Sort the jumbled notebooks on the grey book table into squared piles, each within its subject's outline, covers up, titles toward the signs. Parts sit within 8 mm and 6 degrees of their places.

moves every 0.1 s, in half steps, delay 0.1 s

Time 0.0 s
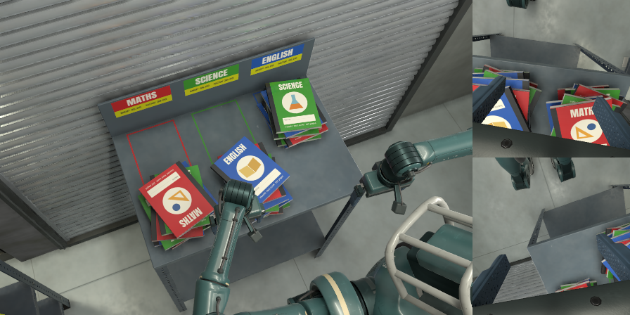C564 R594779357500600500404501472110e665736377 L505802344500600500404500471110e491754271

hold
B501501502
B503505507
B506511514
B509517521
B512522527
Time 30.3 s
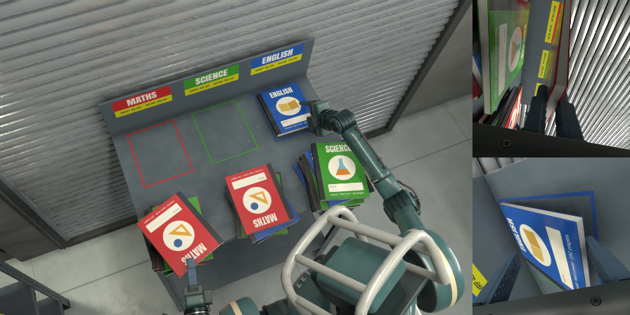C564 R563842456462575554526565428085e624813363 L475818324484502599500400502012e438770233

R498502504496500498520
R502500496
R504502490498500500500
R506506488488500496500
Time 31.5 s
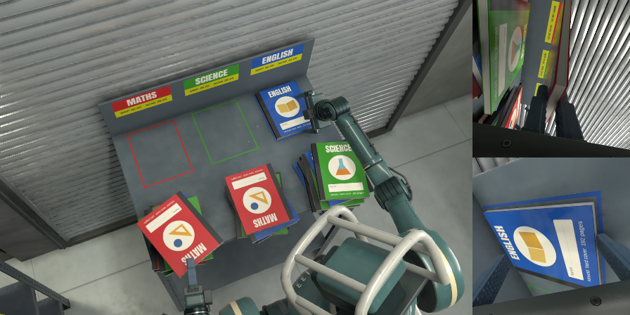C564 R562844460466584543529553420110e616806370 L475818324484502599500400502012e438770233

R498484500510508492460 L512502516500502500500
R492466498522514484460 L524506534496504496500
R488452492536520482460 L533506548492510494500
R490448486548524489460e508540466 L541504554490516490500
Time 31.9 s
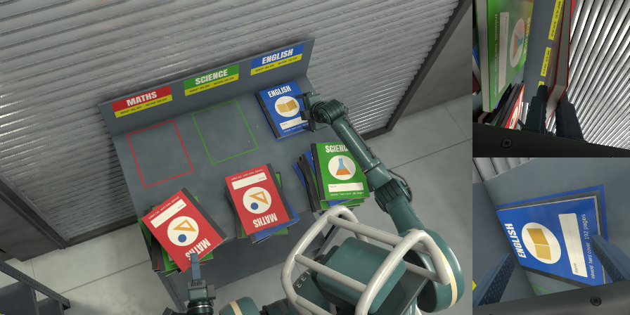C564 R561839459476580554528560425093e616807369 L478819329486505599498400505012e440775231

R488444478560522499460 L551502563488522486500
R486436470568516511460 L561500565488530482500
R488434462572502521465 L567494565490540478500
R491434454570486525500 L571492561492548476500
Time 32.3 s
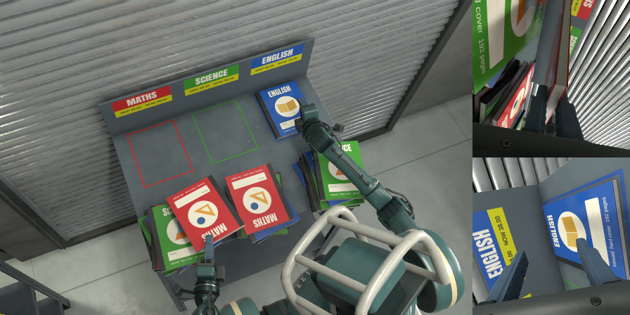C564 R558826453484547587517588455057e620817359 L490820342507515599488402516012e443785231

R493438446564468527500 L569490555494554480500
R493442438556454527500 L567490547498562484500
R493450432546438521500 L560488535502570492500
R495458426538424514500 L552490521506574500500e513556554
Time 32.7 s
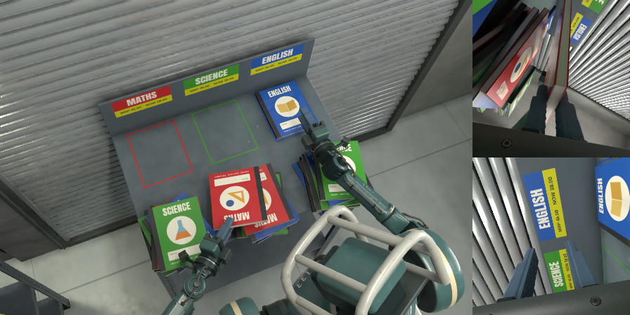C564 R556814441455502589503600500036e633825344 L504818353550515585484405526012e442793240

R497468420530414510500 L544488509512576506500e515554568
R499478414522408508500 L536484498520576504500e519554578
R503486410514404504500 L526486490526572500500
R507496408506404500500 L520486484530564494500
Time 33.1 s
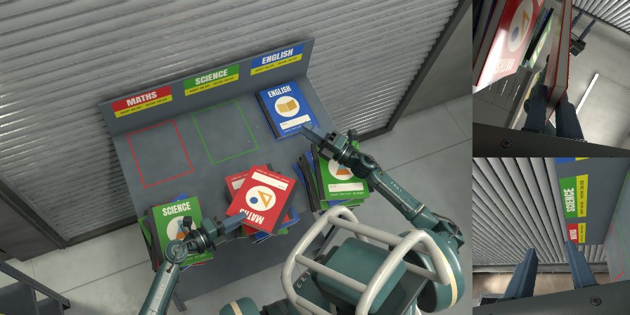C564 R554808423412483544490598517036e652818342 L513815355588511546501402521012e446805254

R509502406500406494500 L514488484530554492500
R509510408496412490500 L508490486524542492500
R507514410494416486500 L502494490514524494500
R501514414494422482500
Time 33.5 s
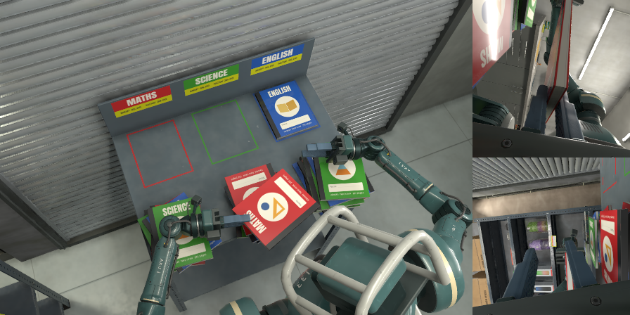C564 R556810402403488479487599507036e655807353 L515813352599500511500400501012e451812270

R493512422496434480500
R483512432498448480500
R469508444498468488500 L500498500500500498500
R455502455500488496500 L500498500500500496500
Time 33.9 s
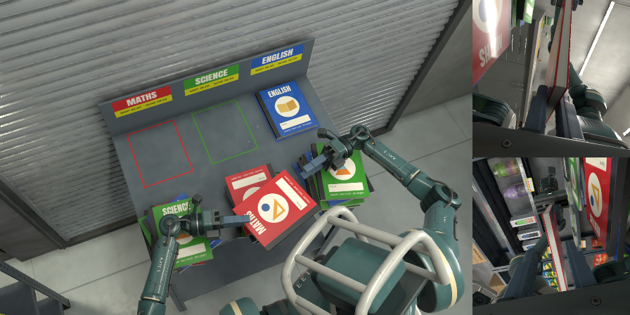C564 R553813386420500439500600500036e647803363 L515813351599500511500400500012e451812271

R454498463
R460498470500500500464
R472500478
R482500486
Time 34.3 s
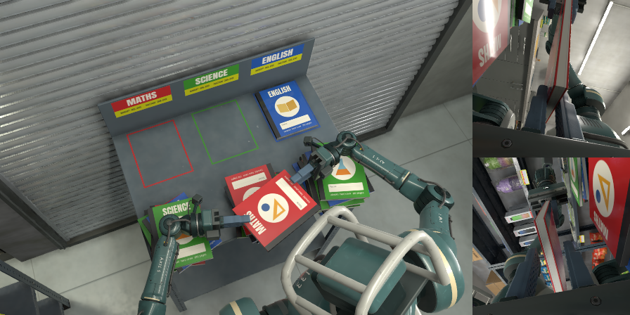C564 R544813378422500437500600500027e643805363 L515813351599499510499400500012e451812271

R492500494
R496500498
L502498500
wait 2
R500500500 L500500500500500498528
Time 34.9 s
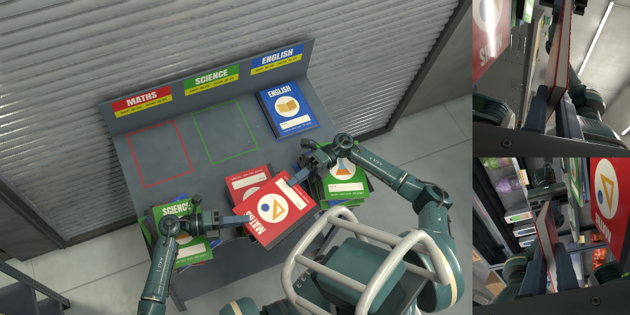C564 R543813377422500437500600500012e642806363 L515813351599499511499400501012e451812271

L498500500
R504500500 L492500498
R506498500 L484500498
R514498502 L468502496
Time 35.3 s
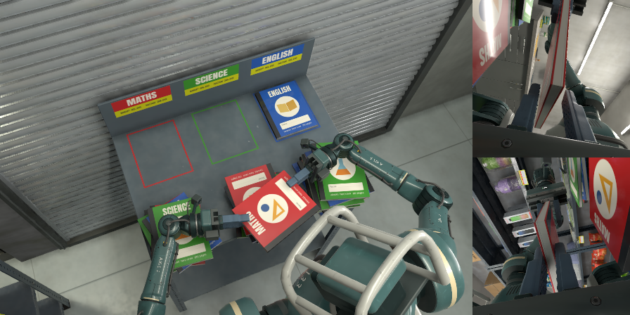C564 R543813377422501437501600501012e643806363 L514813351599499511499400501034e451812271

R518496504498502502500 L452502493500498500496
R514492512492514506500 L444502487500486498500
R506488520488530512500 L444502481502470496500
R498484526488544516500 L450504479500456498500
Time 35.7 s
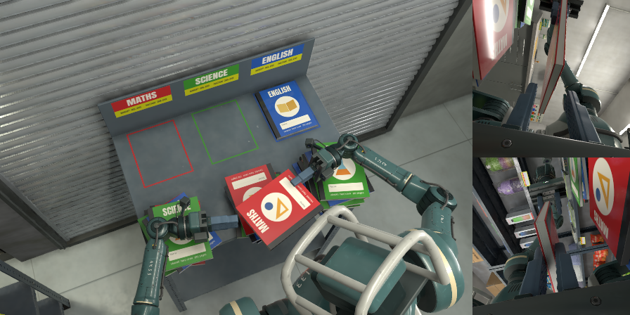C564 R546813379419499441499600499012e646806361 L505813350599498515498400501036e449810267

R488484530490554516500 L458504484500448500500
R474486532494562514500 L472506492500444502500
R464490532498568510500 L488506504500440506500
R456494531502572506500 L512504520504436506500
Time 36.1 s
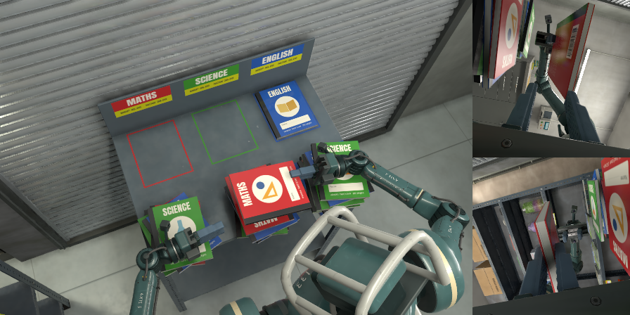C564 R543810385404486477487599495012e654810350 L496814347587498550498400499036e447804245

R452498529502576502500 L532500536508430506500
R452502525502576500500 L543496546510424500500
R456504521500576496500 L547492551510420496500
R460508516496570492500 L549494555506420492500
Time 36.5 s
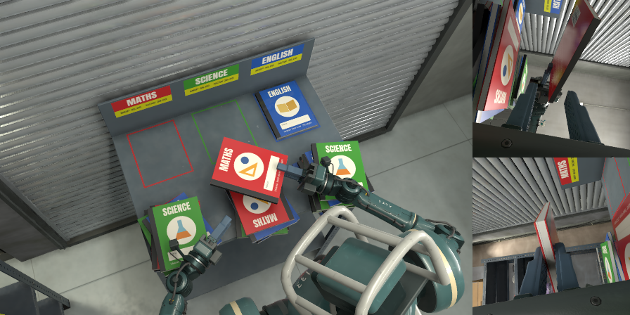C564 R533809391406485532486599505012e650821338 L502814353552497585503400495036e457809233

R466508512492562490500 L549496557500426490500
R472510506490552488500 L545498561492438492500
R480508502490538490500 L535500560488454496500
R488504500494520494500 L517500562490474498500
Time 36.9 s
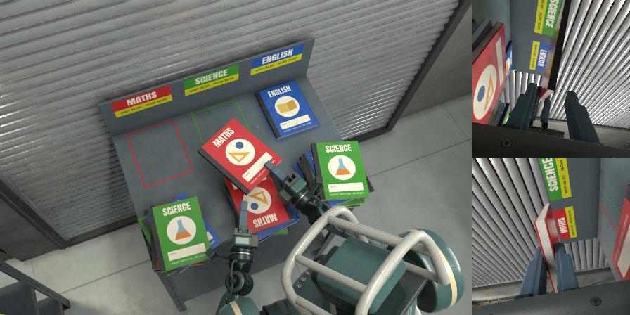C564 R526812394431495573497600504012e632832328 L512813365500495600501400495036e484830242

R496498500498506500500 L501500562
L493500558
L493500550500500500464
R500498498 L496500536
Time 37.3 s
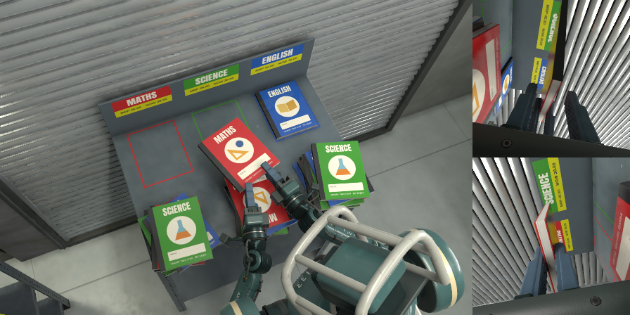C564 R524812394439500579500600500012e626834326 L514813379489500599500400500036e492835258

L498500522
L498500510
hold
hold
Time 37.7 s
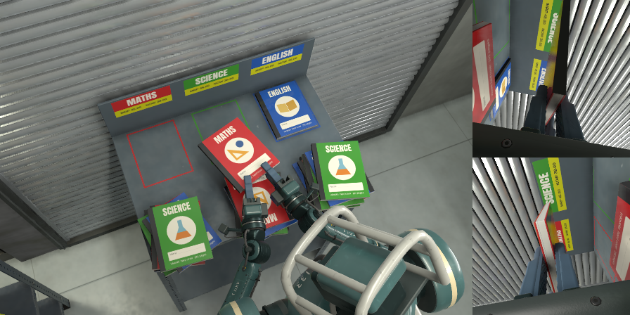C564 R524812394439499579500600501012e626834326 L513813384489500599500400500012e492835264

hold
hold
R502500498500500500528
hold
R506500492 L500500502
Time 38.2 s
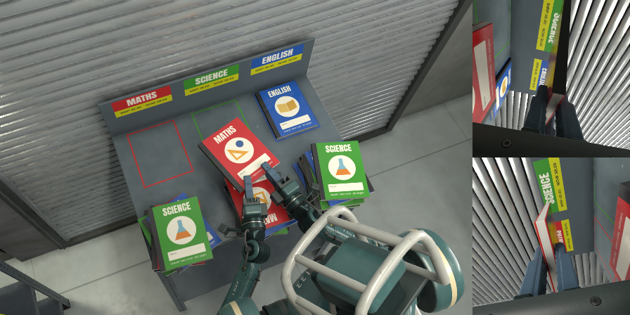C564 R524812394439499579500600501017e626834326 L513814384489500599500400500012e491835264

R510502486 L498496504
R520502474 L494496510
R528502464498502498527 L484496516
R526504462490504492500 L464500522492492498500
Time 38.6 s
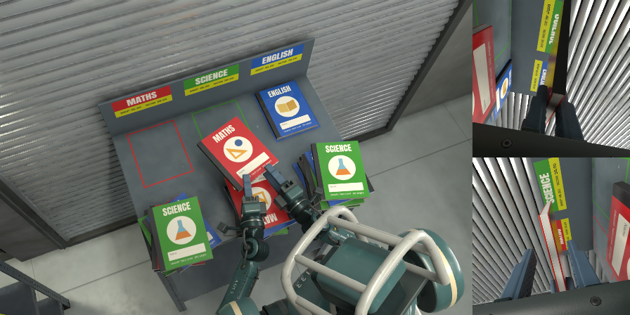C564 R528812390439500579500600501044e628834323 L512814386489501599500400501012e491835265

R518508468480506484500 L442504525478484494500
R510512472472498474500 L422506531468482492500
R502514476470488470500 L410510531462486492500
R496518476472472468500 L400512531456496491500
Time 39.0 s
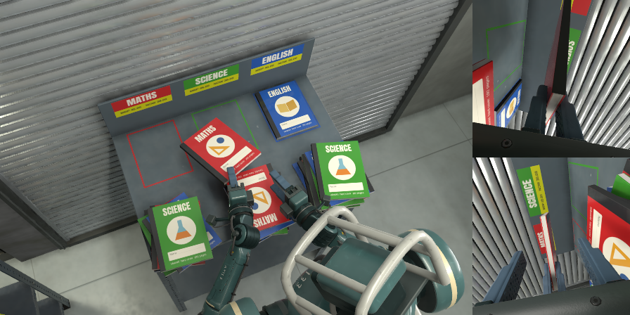C564 R531814383440521578515598485066e631834323 L498815392479520596494402520012e484833274

R492518478478458472500 L394512527456506491500
R488518482484450482500 L390510525460514488500
R484518486490450492500 L390512521466522484500
R482518490494456504500 L392512519480526480500e424436497
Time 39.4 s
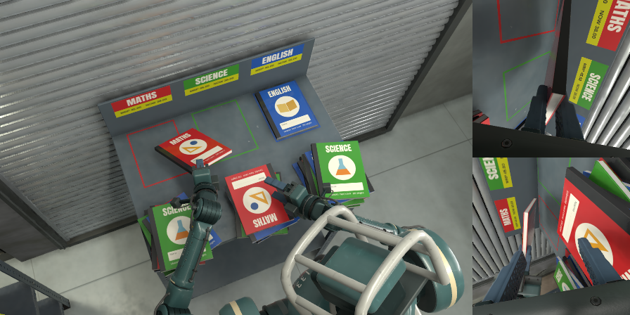C564 R529818379426542553537591480066e637826339 L475818398488552585489415551012e465821285

R482518494496464512500 L394512515494524476500e446452487
R490512498496480510500 L404516513508518476500
L410518513518512478500
L424526511522506482500
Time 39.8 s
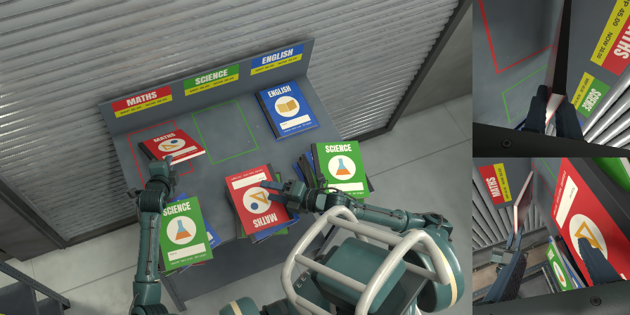C564 R527821378415539535536592486066e645818347 L453822401512554583484418555012e451809283

L438528511522502488500
L468520508514498494500
R500500500 L490506502506498498500
L502498500
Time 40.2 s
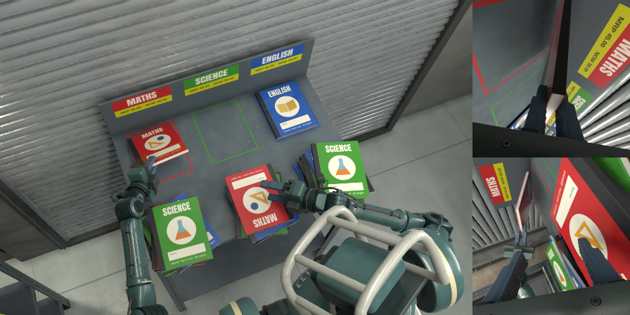C564 R527821378415539535536592485066e646818347 L442827403516542589478414545012e452810282

hold
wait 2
R500500500 L502496500
hold
hold
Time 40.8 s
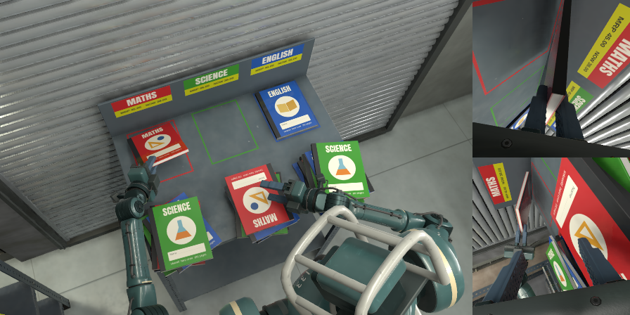C564 R527821378415539535536592485066e645818347 L442826403516542589478414545012e452810282

hold
R480514498502498500500 L498514506502502500500
R462528496 L496530512
R470528496 L496530510
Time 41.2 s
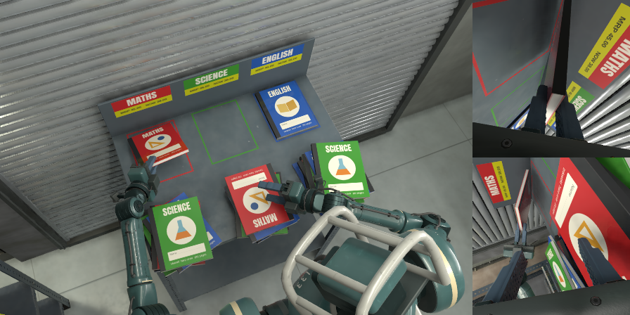C564 R524823378414539534536592486066e644819347 L442828404517542589478414545012e452810283

R492520496 L498518504500500500512
R512512490
R522506482 L502498500502500500515
R536506472 L500498502500500498500
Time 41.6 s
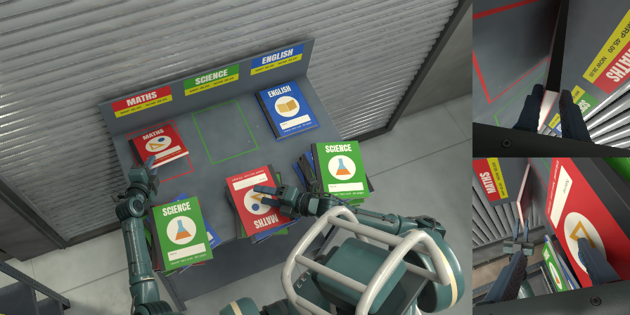C564 R523826376414538534535593487065e641821345 L442832405517542589478413545027e454811285

R544506465 L500498502498500498510
R540506468 L502504498
R530504474 L504514494494500498516
R518494484 L502524492484500494500
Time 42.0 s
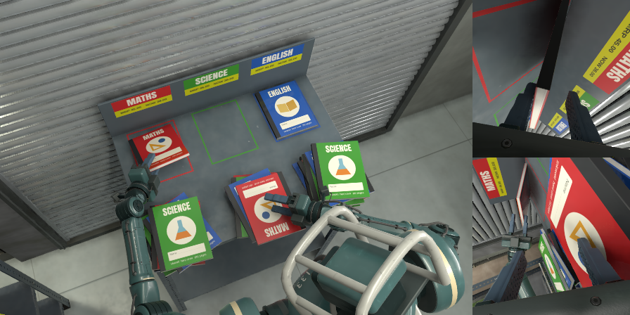C564 R530826370414538535535593487065e650820340 L442832405518543589477414546043e454811285

R516484484500500500492 L500528494476500488520
R538482460504502512500 L502532496472500486500
R567490435510502522478e587472411 L502532500472500486519
R573498429512500526500e591460399 L502526502474500488500
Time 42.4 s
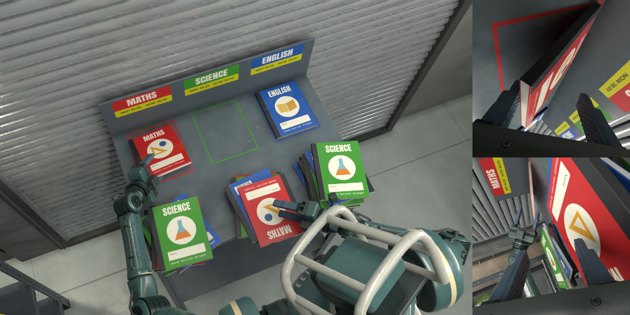C564 R537824363413533536530595488053e656819335 L442839404522556580470426560072e453809287

R561506435510500524500e569462395 L500522504480500492500
R553514441508500522487e547472375 L496520504482500492514
R545530453510500522500 L496510504
R534552464512500524500 L498500504496500498520
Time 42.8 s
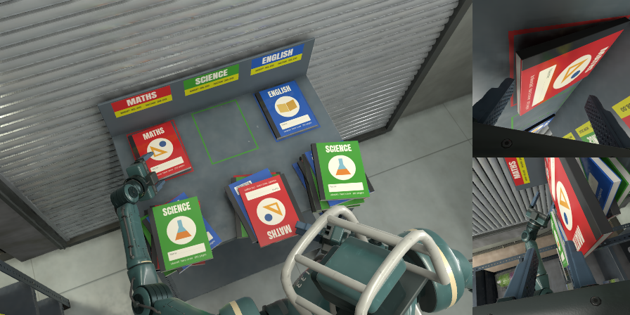C564 R550825349408514537513599495031e672811311 L442843405526565571465438570094e453805295

R514558482510500520500 L502500498
R492550498506500514500 L504502492
R464530516 L506504486
R442510525500500502470 L506500486
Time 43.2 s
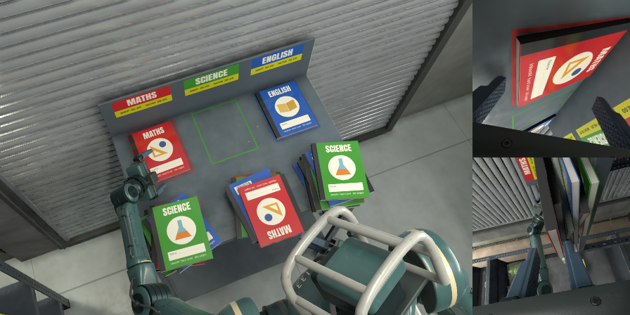C564 R551836347407500538500600501030e664815286 L442843404527566570465439571110e453805295

R448500523 L500500500
R470500512 L492500520
R490502504 L490500528
R498500502 L492500524
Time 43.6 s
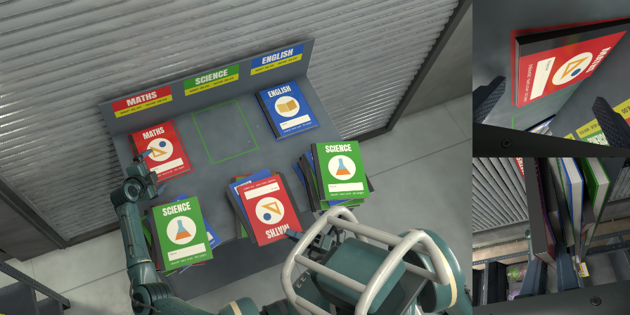C564 R542837351407500538500600501012e657822292 L442843405527566570465438571110e453805295

R500492500 L494500514
R500478500
R494456502
R486436506
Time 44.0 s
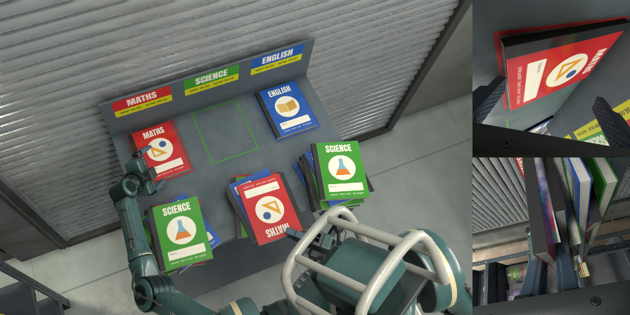C564 R542834351408501538501600500012e658822294 L441843408527566570465439571110e454803300

R480428508
R478430510
R484454506
hold
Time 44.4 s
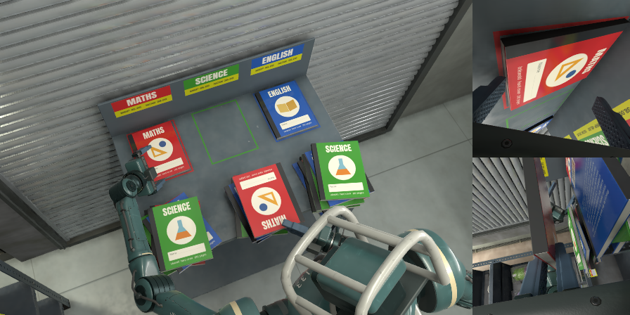C564 R538820353408501538501600500012e661821307 L441843408527566570465438571110e454803300

R498496500
R500498500502500502500
hold
hold
